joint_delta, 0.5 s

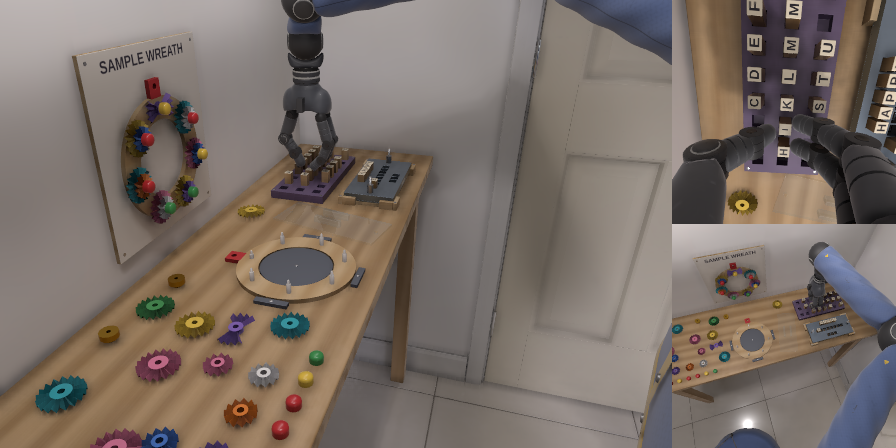R joints 114 34 -127 73 -74 25 -71, 928 -383 68, 0 0 -100, -95 -30 0, 17, tips 0 -21 177, 15 19 178, -15 18 178. Torso joints 510. Base. Camera 218 540 478, 51 -74 -45, -83 -56 0

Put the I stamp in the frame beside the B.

R491502502500506494507499t500502500i500498500m500499500 B500500500
